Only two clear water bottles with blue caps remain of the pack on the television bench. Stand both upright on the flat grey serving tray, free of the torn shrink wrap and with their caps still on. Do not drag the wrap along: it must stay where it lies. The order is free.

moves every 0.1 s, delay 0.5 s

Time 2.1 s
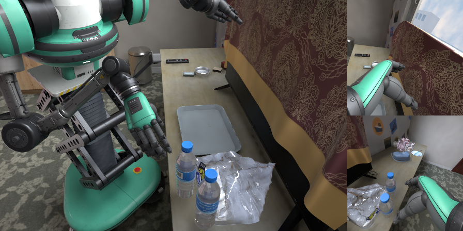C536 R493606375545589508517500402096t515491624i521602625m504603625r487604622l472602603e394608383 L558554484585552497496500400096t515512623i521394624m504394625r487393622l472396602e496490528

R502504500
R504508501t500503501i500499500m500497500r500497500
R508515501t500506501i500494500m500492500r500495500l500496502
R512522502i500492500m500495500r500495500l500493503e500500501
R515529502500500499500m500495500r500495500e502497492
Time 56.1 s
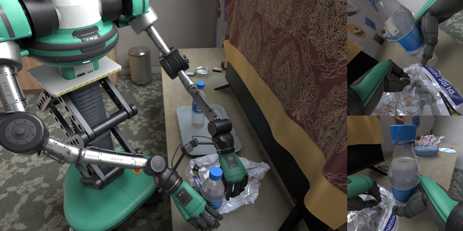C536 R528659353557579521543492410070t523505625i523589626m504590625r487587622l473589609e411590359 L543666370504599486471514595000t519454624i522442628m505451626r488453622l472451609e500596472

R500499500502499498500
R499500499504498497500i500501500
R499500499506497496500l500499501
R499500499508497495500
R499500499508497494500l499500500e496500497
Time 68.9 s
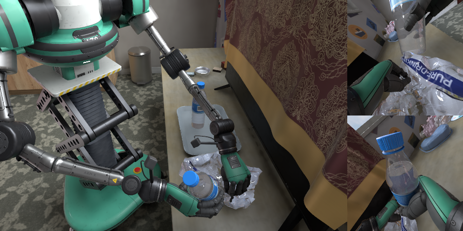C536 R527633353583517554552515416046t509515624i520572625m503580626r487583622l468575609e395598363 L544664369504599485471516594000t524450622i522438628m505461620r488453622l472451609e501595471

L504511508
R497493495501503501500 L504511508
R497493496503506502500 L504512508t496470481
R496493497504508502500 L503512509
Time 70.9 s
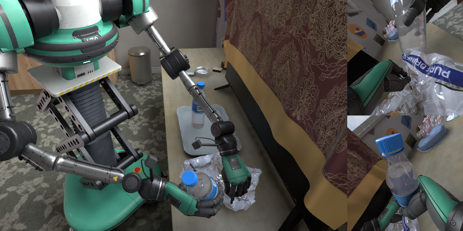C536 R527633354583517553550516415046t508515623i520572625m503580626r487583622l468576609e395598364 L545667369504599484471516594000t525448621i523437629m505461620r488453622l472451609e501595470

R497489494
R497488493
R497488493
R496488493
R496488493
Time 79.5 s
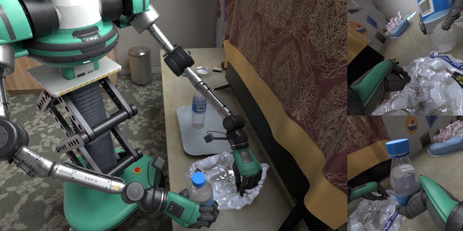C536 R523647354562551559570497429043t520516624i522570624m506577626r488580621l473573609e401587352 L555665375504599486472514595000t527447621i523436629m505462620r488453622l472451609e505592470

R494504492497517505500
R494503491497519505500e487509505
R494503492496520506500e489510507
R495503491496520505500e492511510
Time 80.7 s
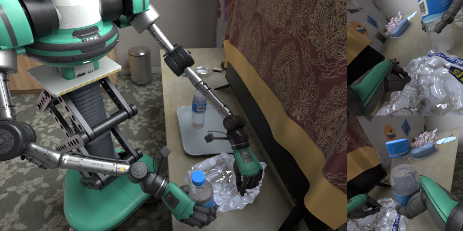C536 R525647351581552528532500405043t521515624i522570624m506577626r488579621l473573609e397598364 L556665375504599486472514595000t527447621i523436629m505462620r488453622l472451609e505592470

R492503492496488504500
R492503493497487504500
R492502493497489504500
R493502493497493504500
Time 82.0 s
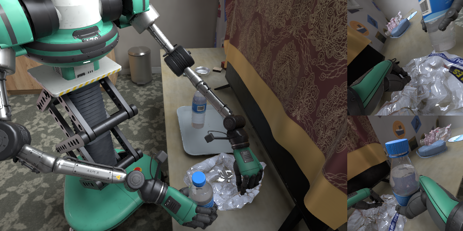C536 R524647352574552542550499414043t520516624i522570624m506577626r488579621l472573609e397594358 L556665375504599486471514595000t526447621i523436629m505462620r488453622l472451609e505592470

R491502491 L508499506
R496500498
R497500498498500502500 L502499501
R497500498499499502500
R497499498499494501500 L502499502
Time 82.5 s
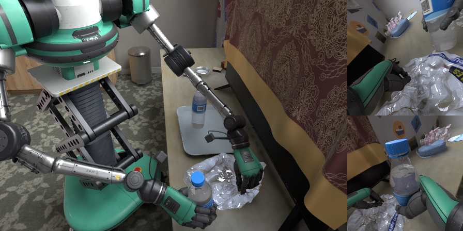C536 R523648350574553542550499413042t518516624i521570624m505576625r488579621l472574609e396593357 L558665376504599486471514595000t526447621i522436629m505462620r488453622l472451609e505591471

R496499499500488501500
R497499499500485500500 L501499501
R498498500500484500500t502537489m500490497r500495500l502497500
R498498501500485501500
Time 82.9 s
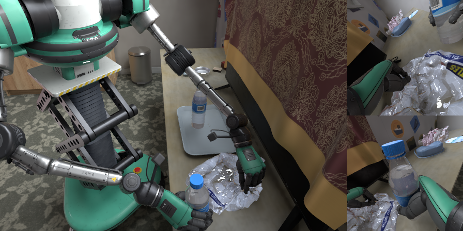C536 R521649349572556540550498413042t516516624i521570624m505576625r488580621l471574609e395592355 L559665377504599486471514595000t526447621i522436629m505462620r488453622l472451609e506591470

R498497500499488501500
R498498500499493500500
R499498500500498500500
R500498500500505500500
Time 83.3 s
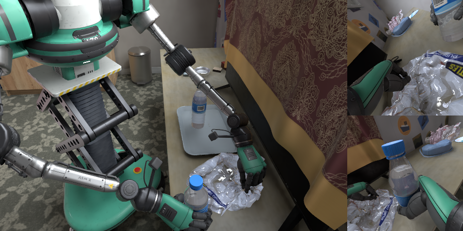C536 R519649349564556552564498423042t516516624i521570624m505576625r488580621l471574609e398586350 L560665378504599486471514595000t526447621i522436629m505462620r488453622l472451609e506591470

R501498500500512500500
R501499500500516500500
R501499500499518500500t503537489l501497500
R500499500499519501500e489522520
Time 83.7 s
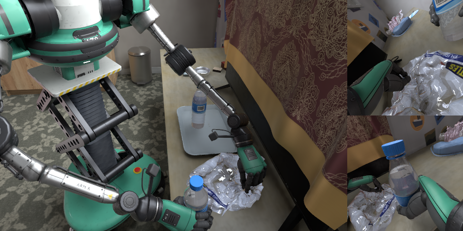C536 R518649350556556561574498433042t516516624i521570624m505576625r488580621l472575609e401582348 L560665378504599486471514595000t526447621i522436629m505462620r488453622l472451609e506591470

R500499500500519500500e492521522
R501498499500518500500
R500499500499517500500
R501498500499514500500
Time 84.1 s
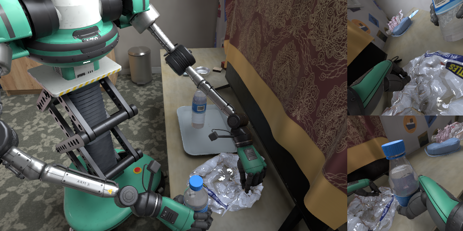C536 R519649349566556550561498421042t516516624i521570624m505576625r488580621l472575609e396589352 L560665378504599486471514595000t526447621i522436629m505462620r488453622l472451609e506591470

R500499500500511500500t504537489 L500499501
R500498500500506500500
hold
R500498501500495500500
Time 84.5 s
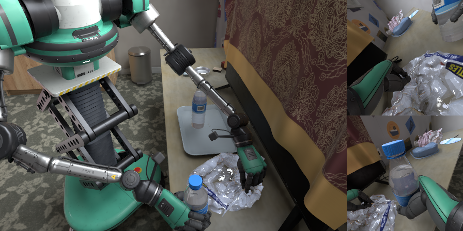C536 R520649348576557531538499408042t517516624i521570624m505576625r488580621l471575609e394597361 L560665378504599486471514595000t526447621i522436629m505462620r488453622l472451609e506590470

R499499501500489500500
R499498500500486500500
R498498501500486500500
R499497501500488500500
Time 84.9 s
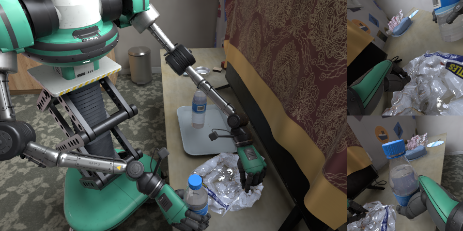C536 R520649347580557521526498403042t518516624i521570624m505576625r488579621l472574609e394600365 L560665378504599486471514595000t526447621i522436629m505462620r488453622l472451609e506590470

R498498500500491500500
hold
R499499500499498501500
hold
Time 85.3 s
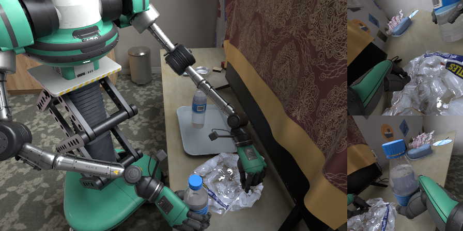C536 R520649348576556532540498408042t518516624i521570624m505576625r488579621l472574609e394595360 L560665378504599486471514595000t526447621i522436629m505462620r488453622l472451609e506590470

hold
R499496502499500501500 L499500500500501499500
R499493503498500501500 L499500499500502499500
R499491504497500502500 L498499497500504497500
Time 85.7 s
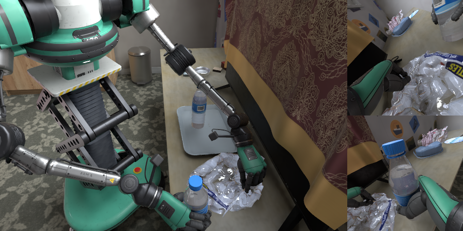C536 R520649348572556540550498413042t518516624i521570624m505576625r488579621l472574609e394593356 L560665378504599486471514595000t526447621i522436629m505462620r488453622l472451609e506590470

R499490504497500502500e499493491 L498499496500506495500
R500489504497500502500e500492491 L497500495501507494500
R499490504497500502500e500493492 L497500494501508493500
R499490504496500502500e500493493 L497499493501509493500
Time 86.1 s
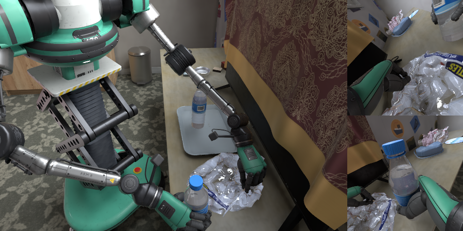C536 R520648349572557540550498414042t518516624i521570624m505576625r488579621l472574609e394592355 L560665378505599486472514595000t526447621i522436629m505462620r488453622l472451609e506590470

R499490504496500502500 L496499494501510493500
R499491504497500502500 L496499493500510493500
R499492503498500502500 L496500494500510492500
R499494502 L497500494501509492500
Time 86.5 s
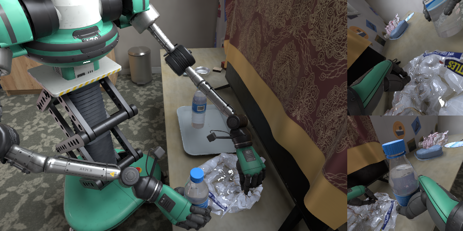C536 R520645350570561537550495414042t518516624i521570624m505576625r488579621l472574609e393590353 L559665376510599486481515597000t526447621i522436629m505462620r488453622l472451609e505590469

R499497501499499501500 L497500494501509493500
Rr499495499 L497500494500508494500
L497499495500507495500
L498499498500505496500
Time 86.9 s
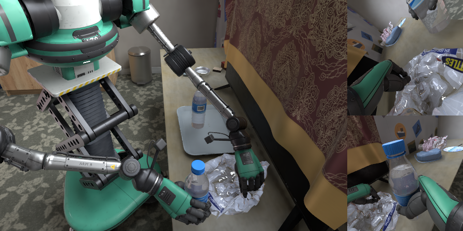C536 R519642352569564534550493414042t518516624i521570624m505576625r488579621l472574609e393588351 L558665373519597485497516599000t525447621i522437629m505462620r488453622l472451609e505590466

L498499499500503498500
hold
hold
hold
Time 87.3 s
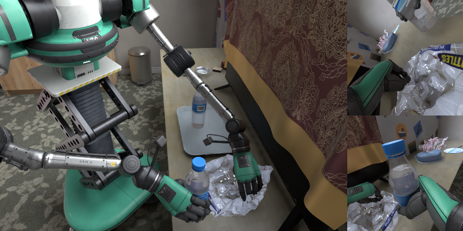C536 R519642352568565534551492414042t518516624i521570624m505576625r487579621l472574609e393587350 L557666370526595482511515598000t525447621i522437629m505462620r488453622l472451609e504589464

hold
hold
R500497501
hold
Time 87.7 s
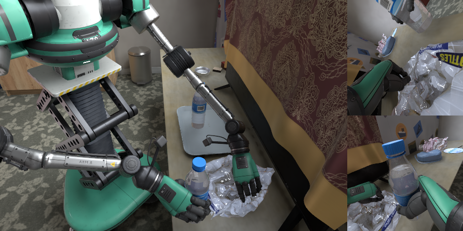C536 R519642352568565534551492414042t518516624i521570624m505576625r487579621l472574609e393587350 L556665369528594482515515598000t525447621i522437629m505462620r488453622l472451609e504589464

hold
R499498500
hold
L500499501500500499500
L501499502500501499500
L501499504500502498500
L502499506500502498500
Rm500491498l500497500 L503499508500502497500
L503499508499502497500
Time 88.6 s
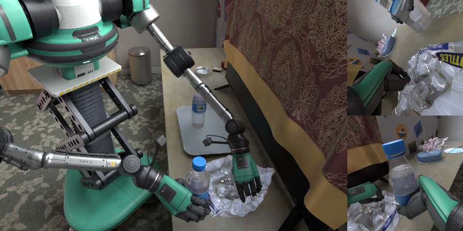C536 R519641352568565534551492414042t518516624i521570624m505576625r487579621l472574609e393587350 L556665369528594482515515598000t525447621i522437629m505462620r488453622l472451609e504589464

L503499508499502497500
L502498507500502498500
L501498505500502498500t496473483i497535486
L501499503t494486491i498527490m499491503r499493501l498494501
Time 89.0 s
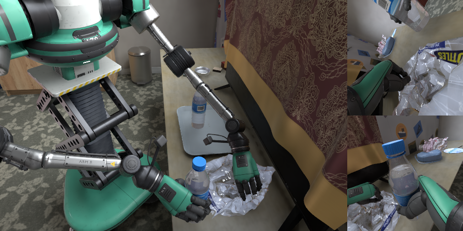C536 R519641352568565534551492414042t518516624i521570624m505576625r487579621l471574609e393587350 L558665372531593481518514597000t525447621i522437629m505462620r488453622l472451609e505590466

Lt491513502i499505497m499475506r499483501l498484502
Lt490533504i499491498m499463506r500474500l499477501
Lt489535503i498484497m500472502r500481500l502478499
Lt495528501m500483499r501491499
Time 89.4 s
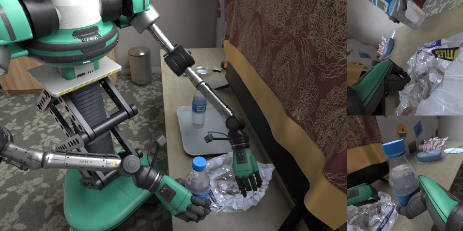C536 R519641352568565534551492414042t518516624i521570624m504576625r487579621l471574609e393587350 L559665374534592479521514597000t525447621i522437629m505462620r488453622l472451609e505591470

Lt498511500i500492499m500495499r500494499l502492499
Lt500502500
hold
Lt501498500i500501500
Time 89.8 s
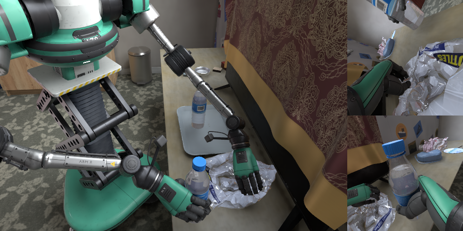C536 R519641352568565534551492414042t518516624i521570624m504576625r487579621l471574609e393587350 L559665375534592479522514597029t516473625i521431626m504428626r487429623l471429611e505591470

L499499501t500502500i500498500m500498500r500497500l500497500
L498497501t500505500i500494500m500494500r500494500l500494500
L498495502
L496490502
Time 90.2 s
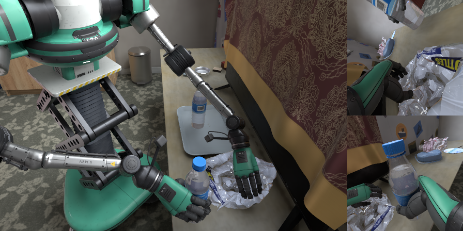C536 R519641352568565534551492414042t518516624i521570624m504576625r487579621l471574609e393587350 L559665375534592479522514597046t515484624i521423625m504423625r487424622l473421610e505591470

L494485503i500499500e506499517
L493479505
L491476506
L490475506
L490475506
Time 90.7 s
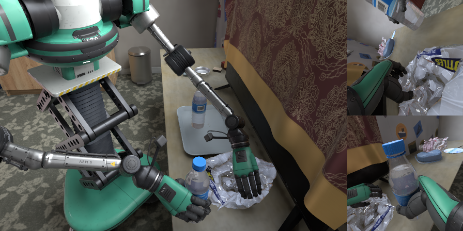C536 R519641352568565534551492414042t518516624i521570624m504576625r487579621l471574609e393587350 L558664375534592479522514597055t515487624i521418625m504418625r487418622l473415610e506591472

L492478505
L494482504
L496487502
L497492502
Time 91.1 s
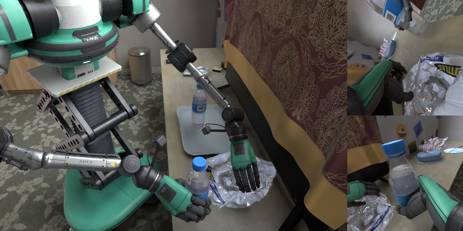C536 R519641352568565534551492414042t518516624i521570624m504576625r487579621l471574609e393587350 L555655377534592479522514597056t515488624i521418625m504417625r487418622l473415610e508591482

hold
hold
Rt501537489r501495499l502498500
hold
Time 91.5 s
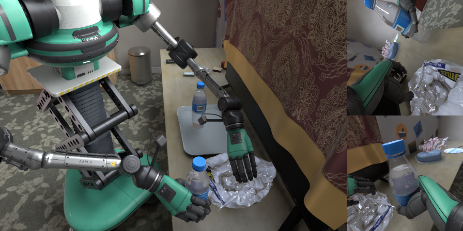C536 R519641352568565534551492414042t518516624i521570624m504576625r487579621l471574609e393587350 L552647379534592479522514597056t515488624i521418625m504417625r487418622l473415610e509590487

L499499501
L499495503
L500490506
L501481512
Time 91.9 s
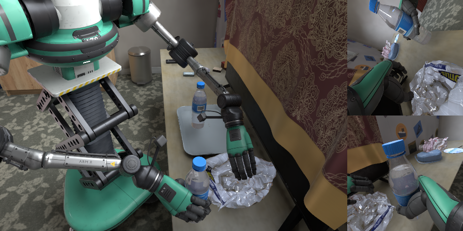C536 R519641352568565534551492414042t518516624i521570624m504576625r487579621l471574609e393587350 L552645379534592479522514597056t515488624i521418625m504417625r487418622l473415610e509590487

L501473517
R500494502 L501464523
R500489505 L500458527
R501481509 L500454529
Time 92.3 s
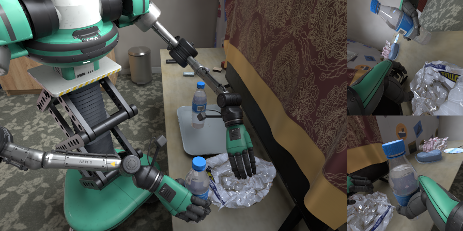C536 R519641352568565534551492414042t517516624i521570624m504576626r487579621l472574609e393587350 L552644380534592479522514597056t515488624i521418625m504417625r487418622l473415610e510590489

R503474514 L501454529
R506468523e505494495 L501454530
R508468534e509496498 L501456532
R510476544500495500500e514498501 L501457534
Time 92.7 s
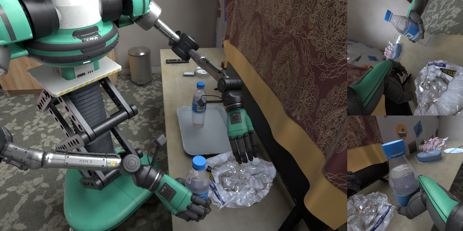C536 R519640353568565534551492414042t517516624i521570624m504576626r487579621l472574609e393586350 L552630389534592479521514597056t515488624i521418625m504417625r487418622l473415610e512585500

R512486551500490500500e518500504 L501459536
R513494553500488500500e520503507 L500462539
R513497553500489500500t503537489l500497500e521504510 L500465541500499501500
R511498547500491500500e520504511 L500471539
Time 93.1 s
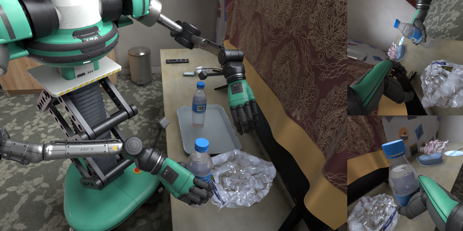C536 R522628362568565534551492414042t517516624i521570624m504576626r487579621l472574609e395585348 L553611402534592479521514597056t515488624i521418625m504417625r487418622l473415610e515576513

R509497542500492500500e519503511 L500477536500498500500e491437533
R508499539500493500500e518503511 L499480533e488416527
R509498539500493500500e519502512 L499481534
R509498540500493500500e520502513 L501481537500498501500
